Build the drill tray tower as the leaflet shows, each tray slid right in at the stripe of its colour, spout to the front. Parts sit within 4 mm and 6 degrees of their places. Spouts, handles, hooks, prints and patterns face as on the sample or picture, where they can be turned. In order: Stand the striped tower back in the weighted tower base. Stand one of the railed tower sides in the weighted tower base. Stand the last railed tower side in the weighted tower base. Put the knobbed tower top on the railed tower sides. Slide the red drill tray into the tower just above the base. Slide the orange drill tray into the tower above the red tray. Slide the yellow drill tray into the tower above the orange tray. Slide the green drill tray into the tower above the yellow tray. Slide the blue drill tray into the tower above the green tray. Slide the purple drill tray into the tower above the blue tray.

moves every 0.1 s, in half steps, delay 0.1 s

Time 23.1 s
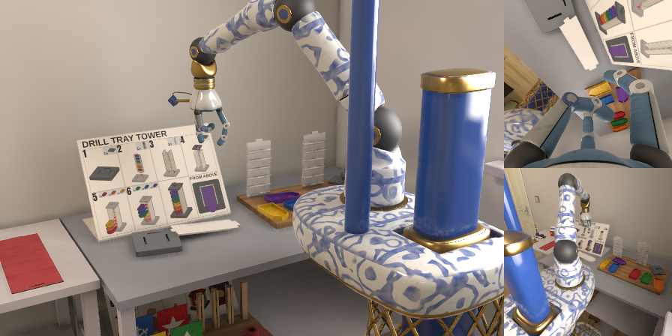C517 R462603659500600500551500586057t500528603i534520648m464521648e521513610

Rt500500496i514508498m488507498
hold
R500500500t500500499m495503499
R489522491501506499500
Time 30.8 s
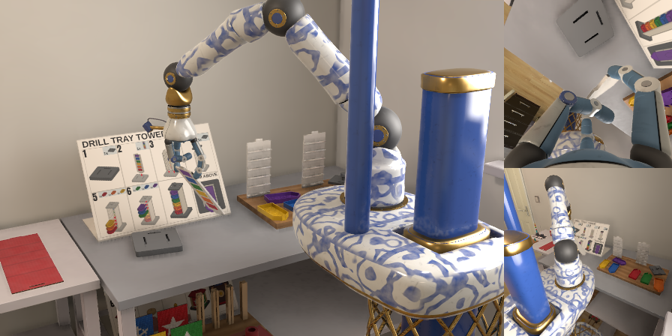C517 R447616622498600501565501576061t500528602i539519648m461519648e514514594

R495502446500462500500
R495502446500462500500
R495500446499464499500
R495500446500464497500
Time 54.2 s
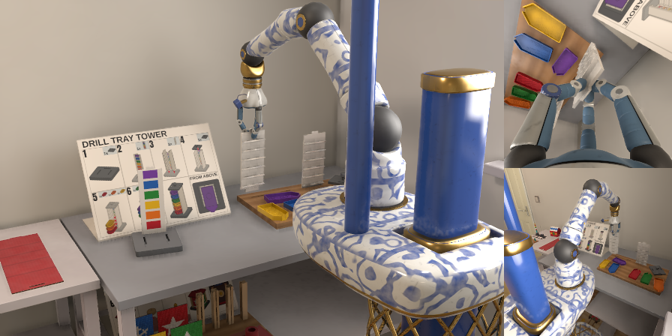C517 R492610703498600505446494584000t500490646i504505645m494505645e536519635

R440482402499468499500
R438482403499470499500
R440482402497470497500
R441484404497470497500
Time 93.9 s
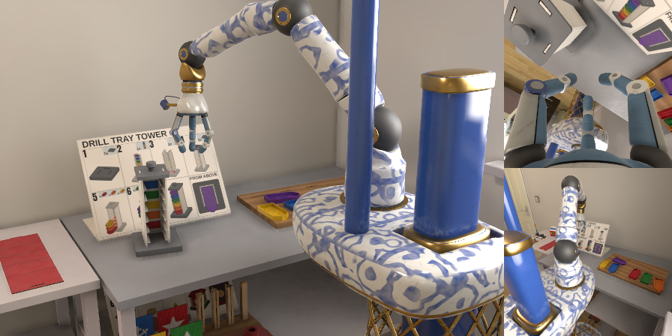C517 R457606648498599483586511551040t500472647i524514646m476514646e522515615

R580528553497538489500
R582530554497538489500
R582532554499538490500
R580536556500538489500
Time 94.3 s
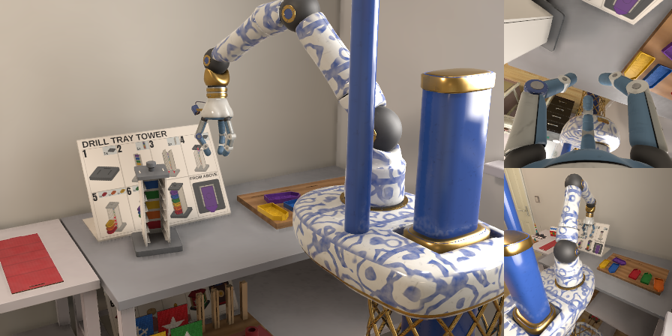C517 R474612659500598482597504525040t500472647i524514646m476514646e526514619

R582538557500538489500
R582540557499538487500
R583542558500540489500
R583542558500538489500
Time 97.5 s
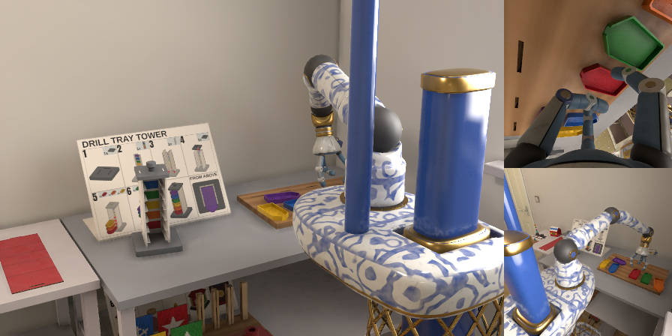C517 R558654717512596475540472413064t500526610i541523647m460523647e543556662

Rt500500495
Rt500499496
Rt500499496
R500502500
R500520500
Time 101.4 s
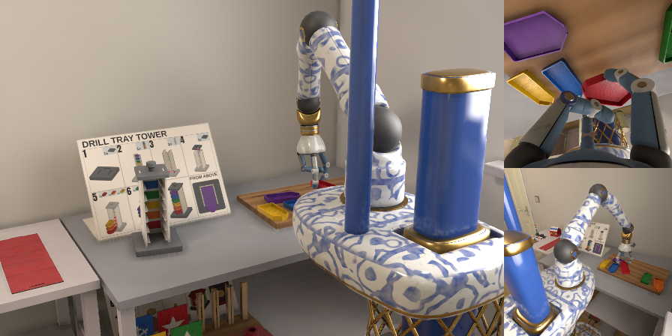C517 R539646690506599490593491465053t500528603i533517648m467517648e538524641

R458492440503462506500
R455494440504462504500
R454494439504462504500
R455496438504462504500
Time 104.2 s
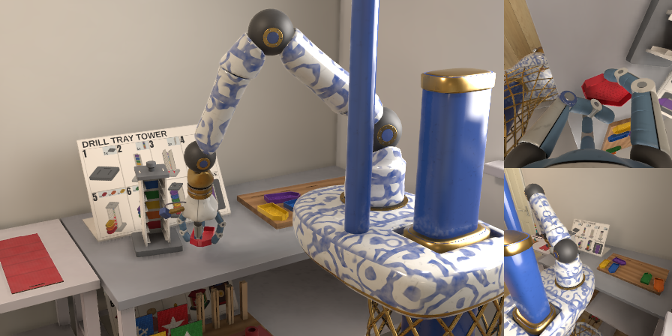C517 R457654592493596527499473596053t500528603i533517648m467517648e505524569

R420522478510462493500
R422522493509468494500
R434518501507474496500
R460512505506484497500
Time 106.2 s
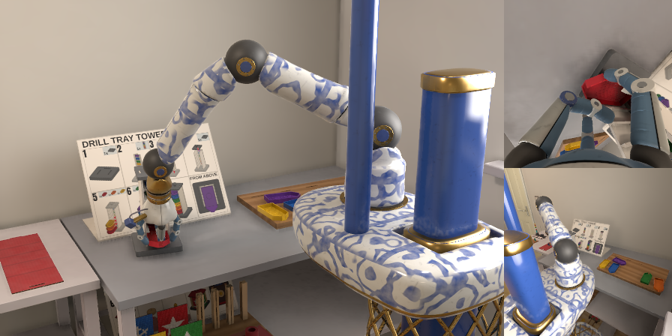C517 R433659608491595530474469591053t500528603i533517648m467517648e493538581

R491500523
R497498511
hold
hold
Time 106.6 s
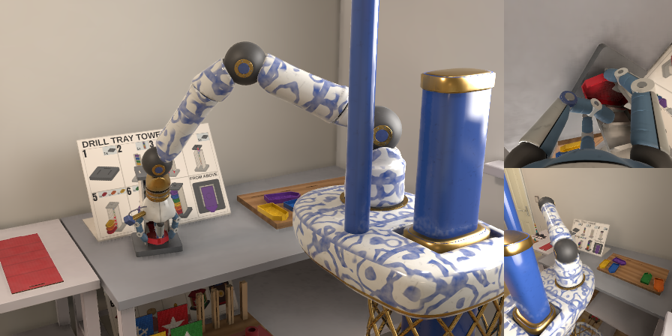C517 R432659612491595530473469591052t500528603i533517648m467517648e493540584

hold
Ri513508500m490506500
R500500500i515509500m485509500
Ri516509500m484509500
Ri513508499m484509499
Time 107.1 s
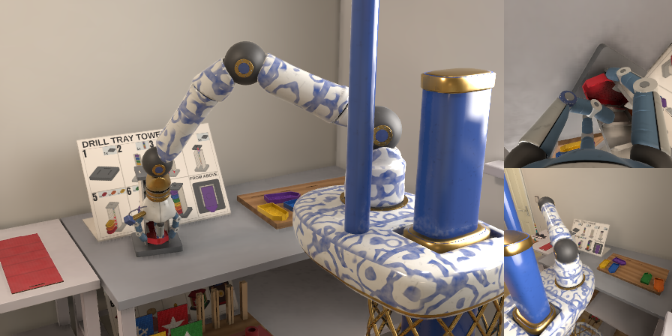C517 R432659612491595530474468591067t500528603i543523648m458523648e493540584

Ri500501499m499501499
Ri494498499m506498499
Ri492496500m509496500
Ri494498500m507497500
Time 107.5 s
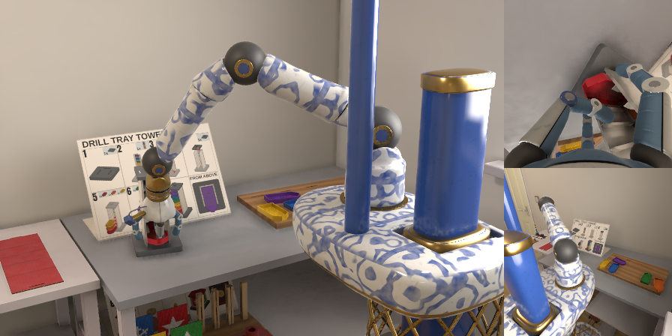C517 R432659612491595530474468591072t500528603i545525647m454525647e493540584

hold
hold
hold
R507498476
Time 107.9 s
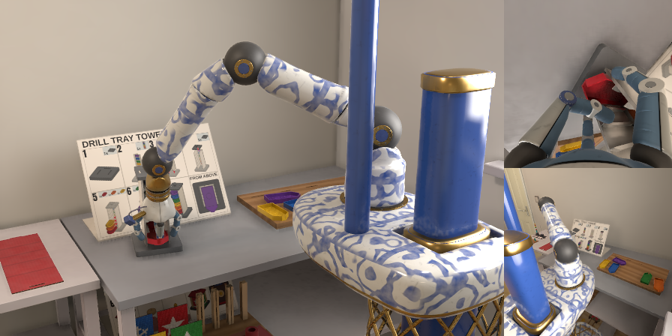C517 R432659612491595530474469591066t500528603i541524647m459523647e493540584

R517490452
R531468446500496500500
R544444459500492500500
R552422482499490499500
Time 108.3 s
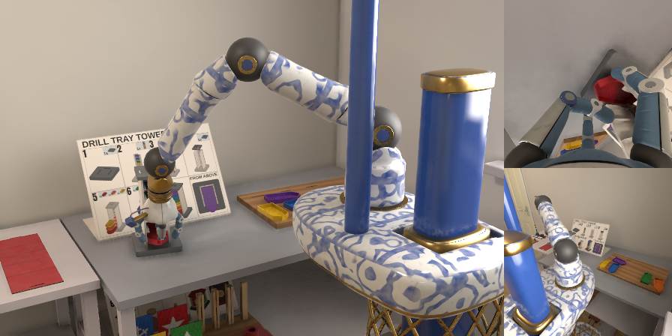C517 R435657605490595530473468591066t500528603i541524647m459523647e495536579

R555408499497488497500
R557400509497488497500
R558398513497486497500
R556396514500486497500
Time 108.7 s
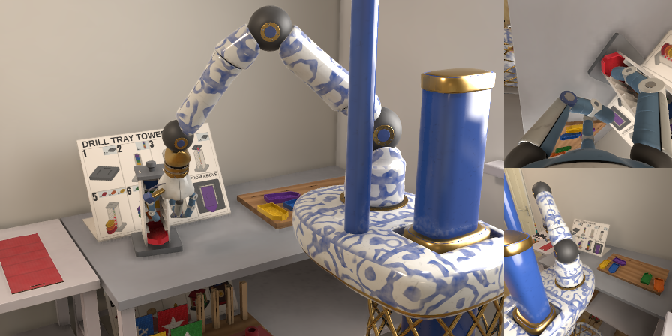C517 R447636603487595528464470588066t500528603i541524647m459523647e513514581

R552400524500488497500
R544414547499490496500
R534432571499492496500
R533460594500494497500
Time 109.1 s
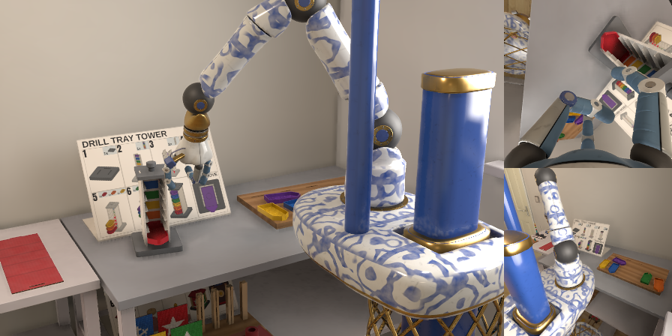C517 R457617610486596526456471585066t500528603i541524647m459523647e529503587

R540482603500496500500
R546494606500496500500
R549498606500496500500
R550500605501496499500
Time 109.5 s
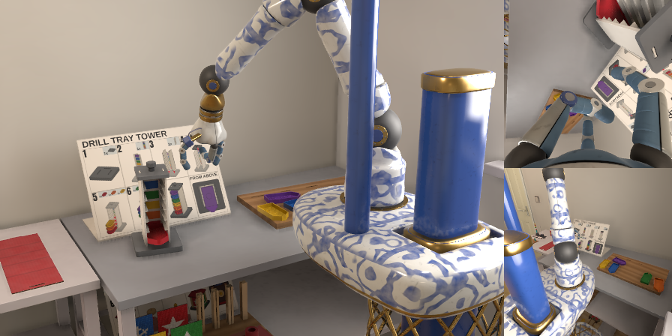C517 R465613629485596525453471583066t500528603i541524647m459523647e534502592

R552502604
R552502604500496500500
R552502604
R552502604500496500500
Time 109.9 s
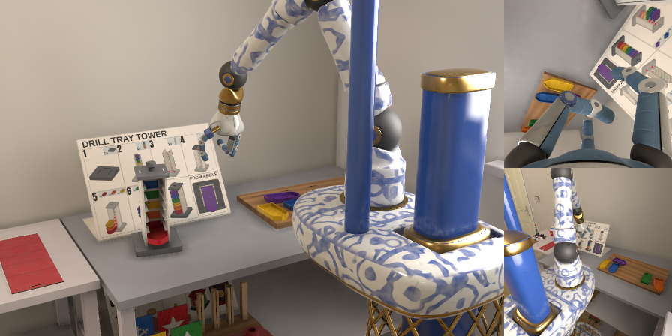C517 R477614653485596524450472582066t500528603i541524647m459523647e538502603

R552504604501496499500
R552504604
R553504602501498499500
R555504601500496500500
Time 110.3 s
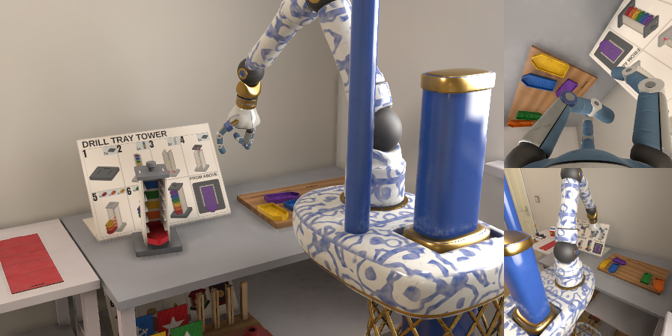C517 R487614675485596524449472581066t500528603i541524647m459523647e541504614

R559506599500496500500
R567510594500496500500
R574514584503496500500
R583518575503496500500
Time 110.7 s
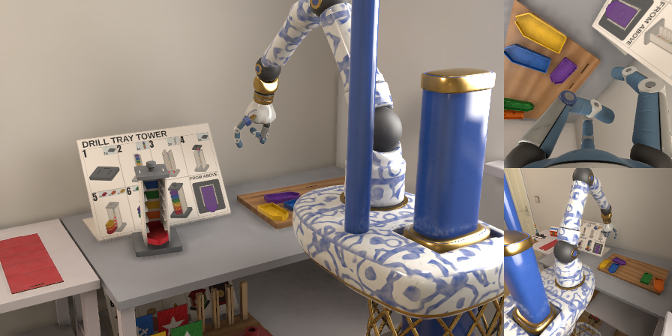C517 R498616693484596523446473580066t500528603i541524647m459523647e544508623

R590522566
R599526554500498500500
R603530542500496500500
R606532527
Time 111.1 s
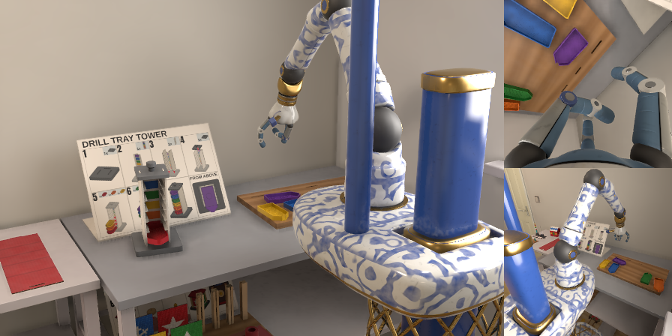C517 R520621708484596522444472578066t500528603i541524647m459523647e555512634

R609536516501498499500
R607538506501498499500
R607538501500498500500
R610538495500498500500
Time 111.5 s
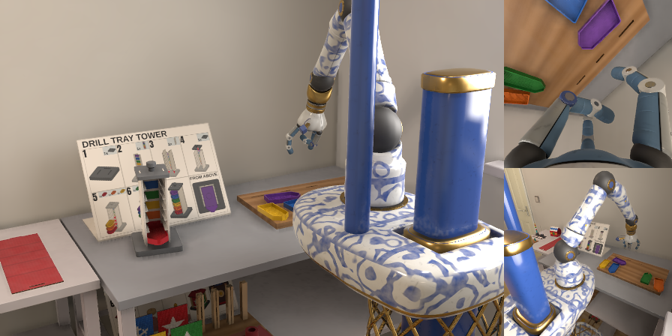C517 R539628711483596523443472577066t500528603i541524647m459523647e564513637

R609538494499498499500
R608540492499498499500
R608540495500498500500
R609538494500498500500
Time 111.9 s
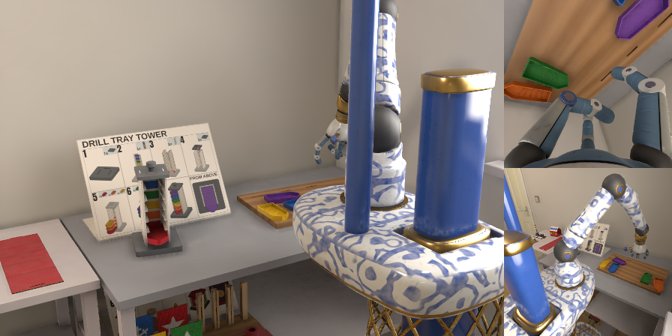C517 R562636710483596522441472576066t500528603i541524647m459523647e578517640

R609538494501498499500
R608540495501498499500
R608540495500498500500
R609538494499498499500
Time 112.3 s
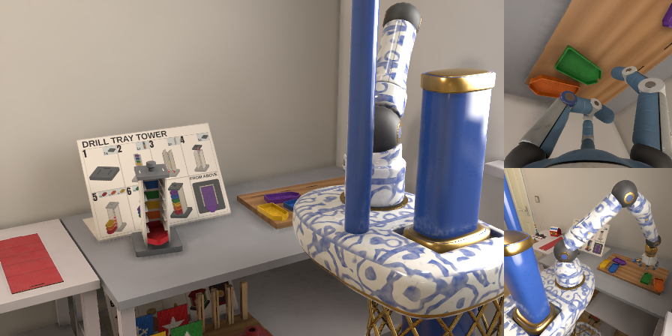C517 R588646709483596522440472575066t500528603i541524647m459523647e598525641

R603536493499498499500
R591532495
R575526496501498499500
R544516499
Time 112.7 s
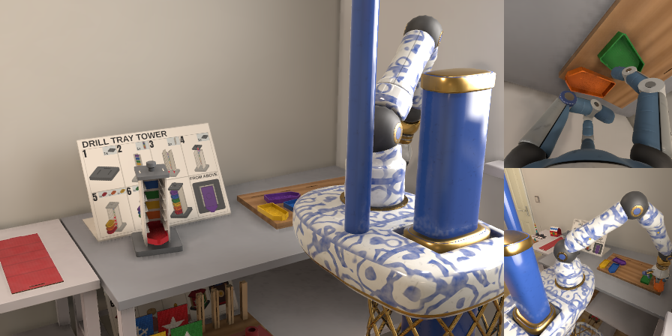C517 R608653708482596521439473574066t500528603i541524647m459523647e610532641

hold
R500500500500500500500
hold
hold
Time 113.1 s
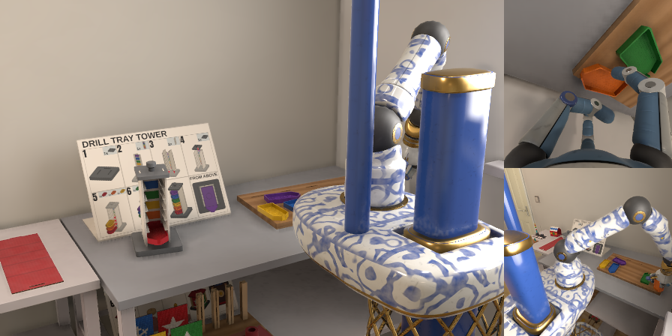C517 R612654708482596521438472574066t500528603i541524647m459523647e611533640

R499520499
R497540500500502500500
R499546501
R499536499
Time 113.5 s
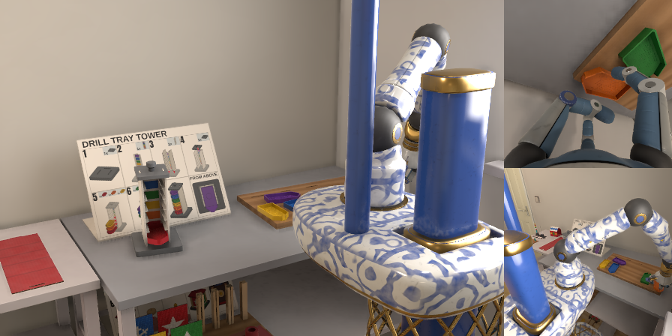C517 R612660708482596521439472574066t500528603i541524647m459523647e612538643

R500518500
R500506500
R500500500
hold
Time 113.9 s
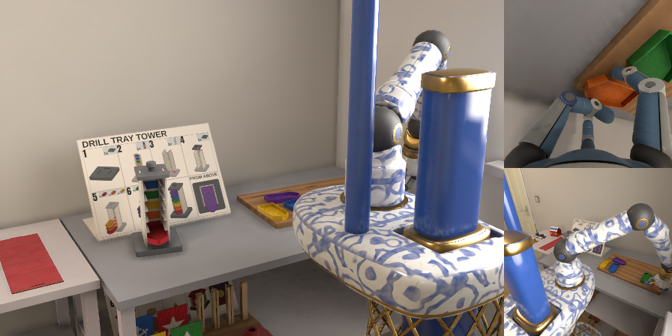C517 R612663707482596521439472574066t500528603i541524647m459523647e613539643

Ri492495500m508496500
Ri488493500m511494500
hold
Rm507496500
Ri490496498m510496498
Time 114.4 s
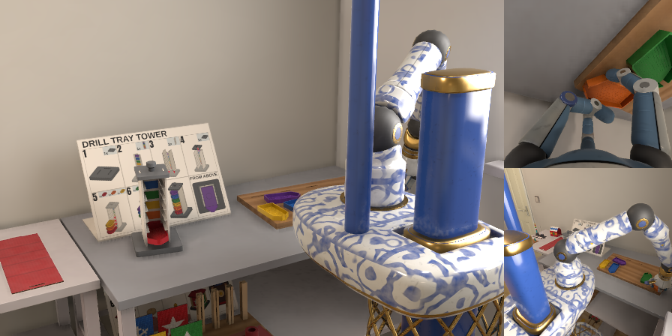C517 R612663707482596522439472574055t500528603i534518648m466518648e613539643

Ri486495497m515495497
Ri483494495m518494495
Ri480494494m521494494
Ri478496494m522496494
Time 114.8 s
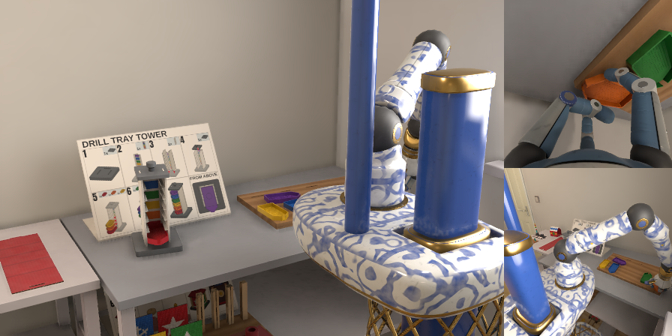C517 R612663707482596522439472574052t500528603i533516647m467516647e613539643

Ri477498494m523498494
hold
hold
R499474499
R493446499
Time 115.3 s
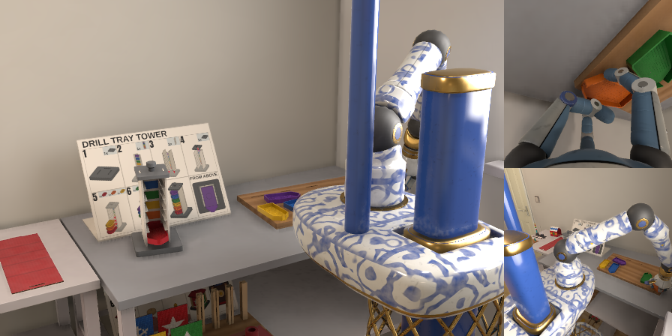C517 R612662707482596522439472574052t500528603i533516647m467516647e612538643

R467430496500502500500
R438432491
R414440487500504500500
R403446484500506500500
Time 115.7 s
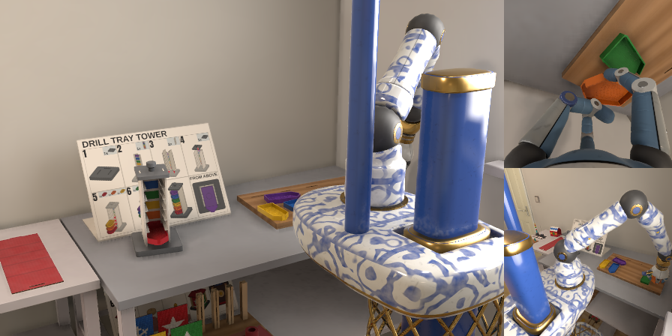C517 R601648706483596522440472575052t500528603i533516647m467516647e603525639

R395450482500506500500
R395452482499506501500
R394458481499506501500
R394462478
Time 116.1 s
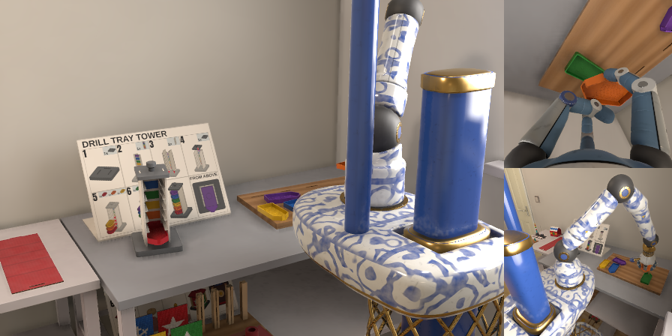C517 R579638702484596523444472578052t500528603i533516647m467516647e588515635

R391468475501504501500
R391474473501506501500
R390480468499506501500
R391486467499504501500
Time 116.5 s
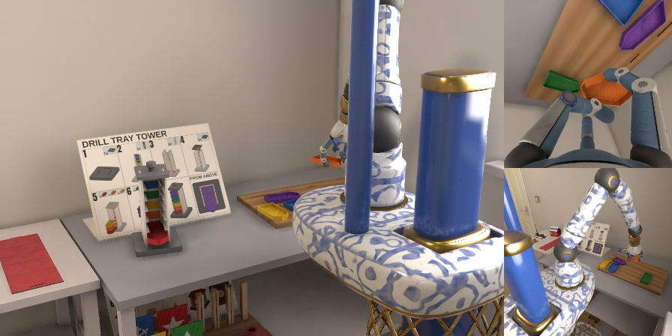C517 R556632696485596524447472580052t500528603i533516647m467516647e573508630

R390492465501504501500
R391498464501506501500
R391506461
R393510460499504501500
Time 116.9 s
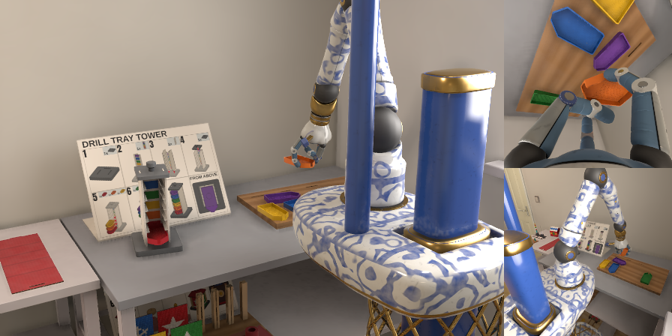C517 R536631690486596525450471581052t500528603i533516647m467516647e562506627

R393514457499504501500
R393516457501506501500
R394518456
R396520454501504501500
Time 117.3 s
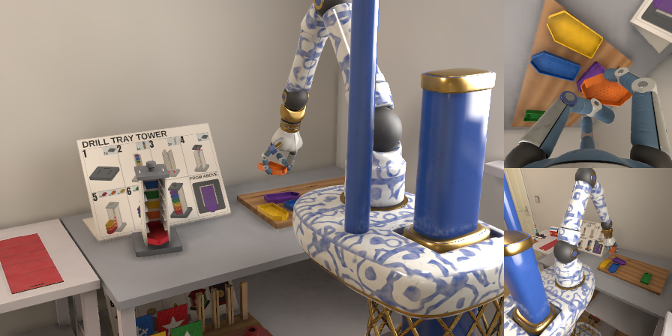C517 R511635680486596526453471583052t500528603i533516647m467516647e542508622

R396520451500504500500
R398520446500504500500
R403520439501504501500
R408522433501506501500
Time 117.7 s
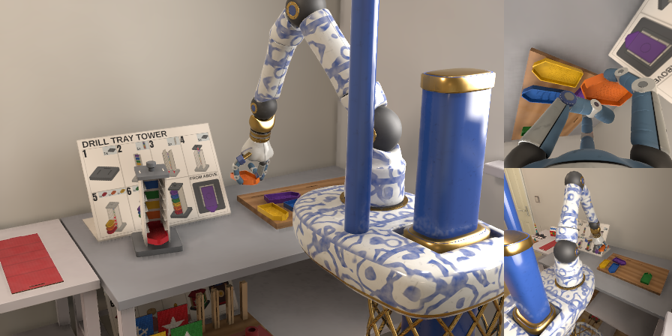C517 R490640669487595527456470585052t500528603i533516647m467516647e525512614

R417524425501506501500
R426526416501504501500
R437526408501504501500
R447526404501504501500
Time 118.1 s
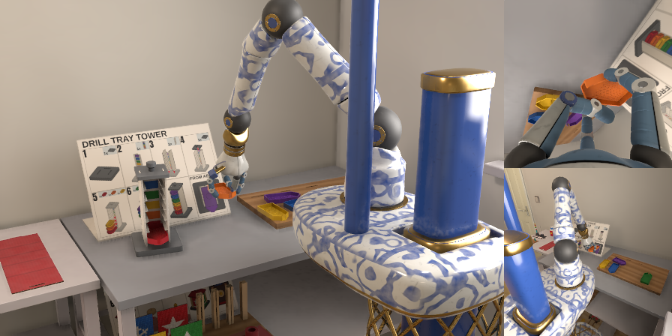C517 R474645652487595528460469586052t500528603i533516647m467516647e511517599

R458528398500504500500
R469528392500504500500
R475526390499506501500
R478522390
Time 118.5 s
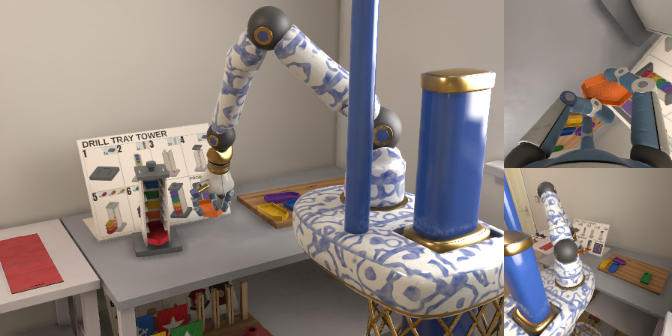C517 R466651629488595529463469587052t500528603i533516647m467516647e505522581

R477516388500504500500
R474510388500504500500
R471502388500504500500
R468494391500504500500
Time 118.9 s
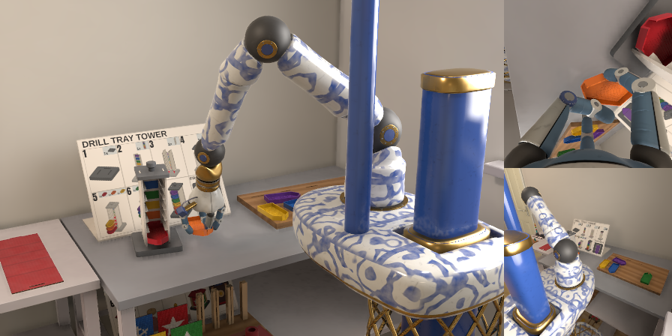C517 R461653606489595529466469589052t500528603i533516647m467516647e506526561

R462482394501506501500
R454472402501506501500
R435476429500506500500
R418488460500506500500
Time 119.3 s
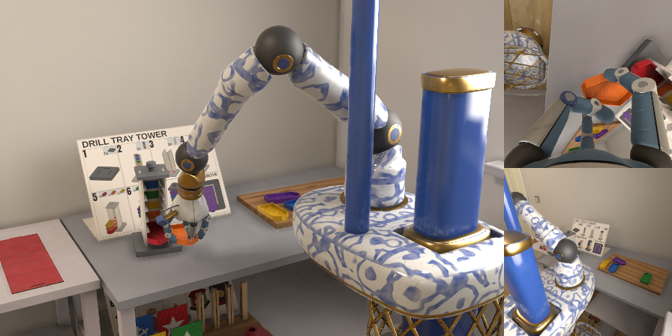C517 R451649586490595531470468590052t500528603i533516647m467516647e510531545

R425506501
R445516529500504503500
R470514530
hold
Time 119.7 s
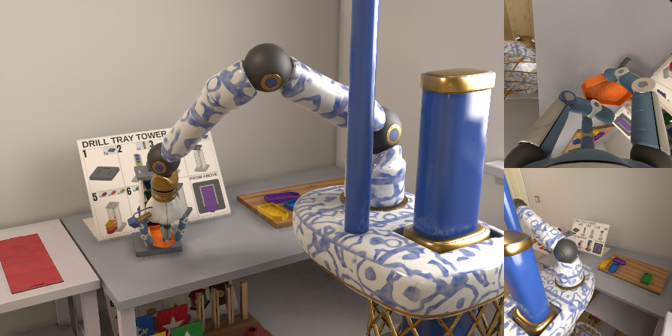C517 R439651589491595531473468591052t500528603i533516647m467516647e503538547

hold
R501498501
hold
hold
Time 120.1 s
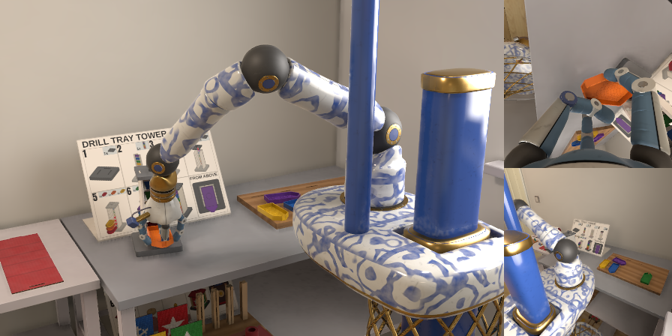C517 R439651589490595531473468591052t500528603i533516647m467516647e503538548

R500500503501500499500
R499502507
R499502510503500500500
R500502511
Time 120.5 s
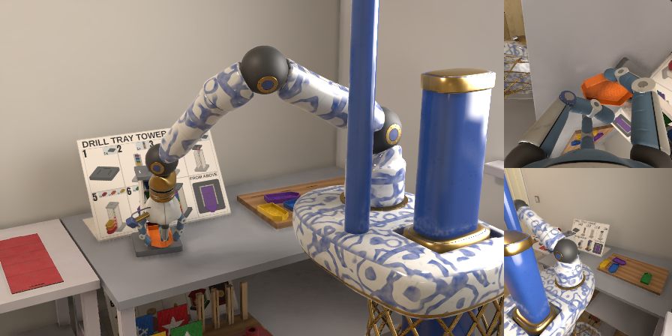C517 R439651590491594532472467590052t500528603i533516647m467516647e502539548

R499500513
R496500516
R494500520
R494500525
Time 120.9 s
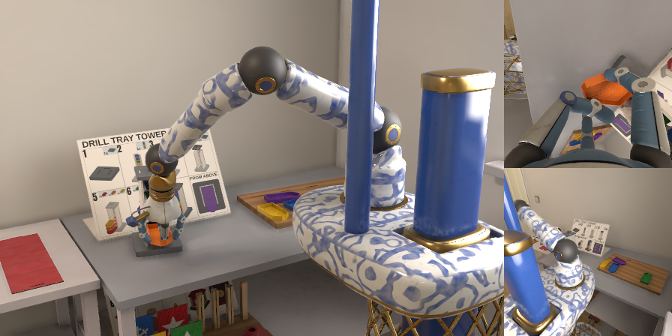C517 R438651594490594532473466590052t500528603i533516647m467516647e501539549

R490500535
R487502547
R483502554
R483502556
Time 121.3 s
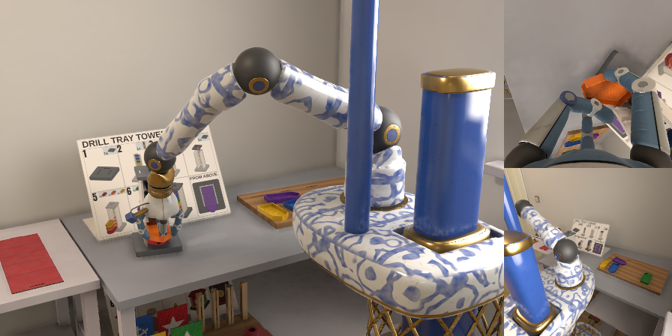C517 R435652602491594532472466590052t500528603i533516647m467516647e498540555

R484500552
R487500544
R490500532
R494502523
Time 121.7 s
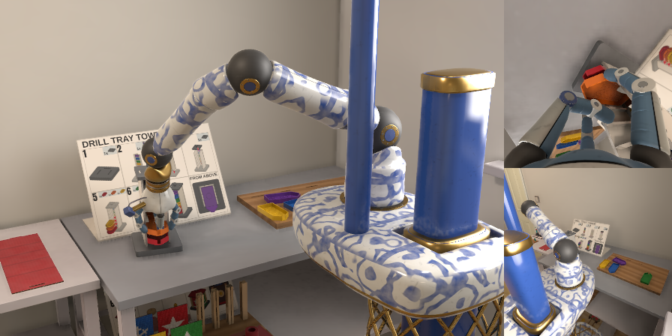C517 R432652612491594532472467590052t500528603i533516647m467516647e495542562

R497500511
hold
hold
Ri509505500m491505500
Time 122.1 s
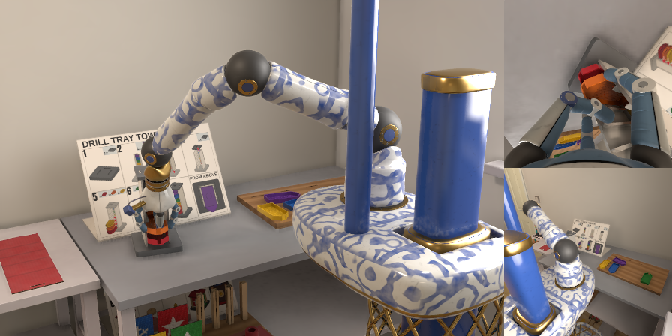C517 R432652613491594532472466590052t500528603i533516647m467516647e494542563

Ri515509500m485509500
Ri515509500m485509500
Ri516510499m484511499
Ri502503499m497503499
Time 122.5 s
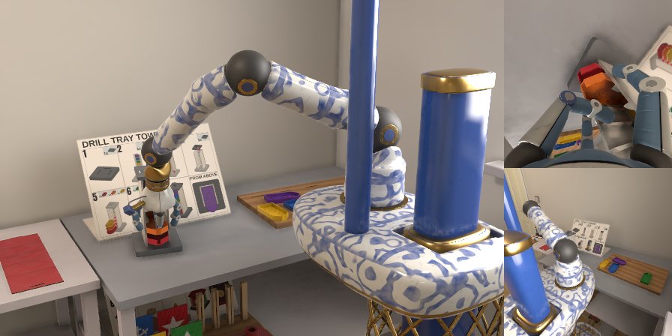C517 R432652613490594532473466590075t500528603i548525647m452525647e494542563

Ri495499500m505499500
Ri491497500m509497500
hold
Ri496499500
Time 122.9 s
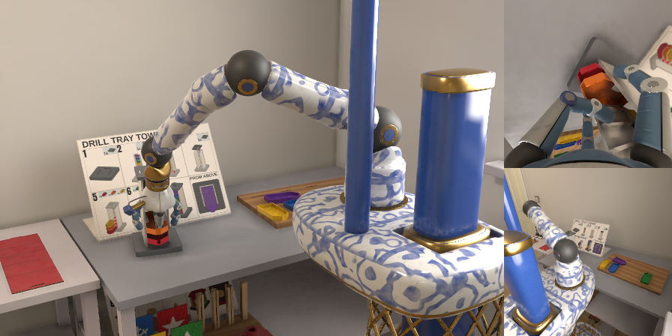C517 R432652613490594532473466590069t500528603i544524647m457524647e494542563

hold
hold
R507498476
R516494448
R524488425499496499500
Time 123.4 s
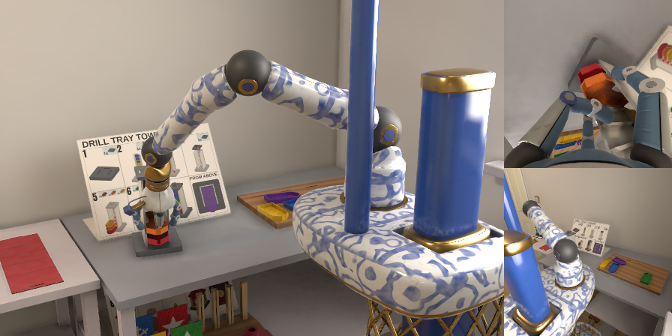C517 R433652610490594532472466590066t500528603i541524647m459524647e496541559

R536484422499492499500m501500500
R561484456497488497500
R589488499497488497500
R602494540496490499500
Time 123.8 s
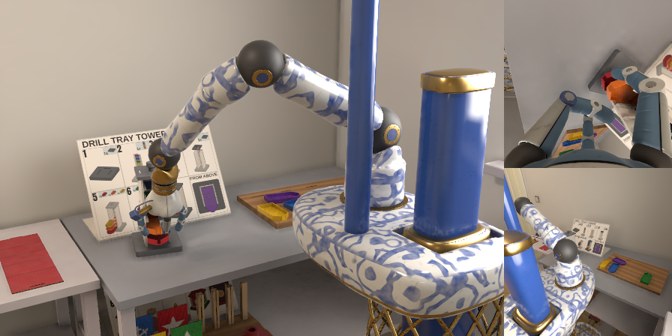C517 R443649598489595531466468588066t500528603i541524647m459524647e504531555

R597500561497492497500
R590504571497494497500
R587508577499494499500
R587508580499496499500
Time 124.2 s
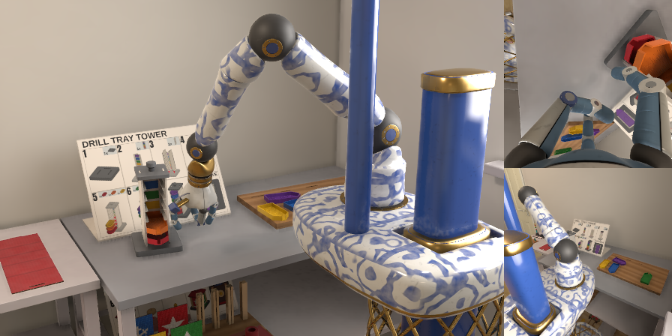C517 R460649609488595528462469587066t500528603i541524647m459524647e507523564

R587506580499496499500
R586506578499496499500
R586508578499496499500
R586508578500496497500
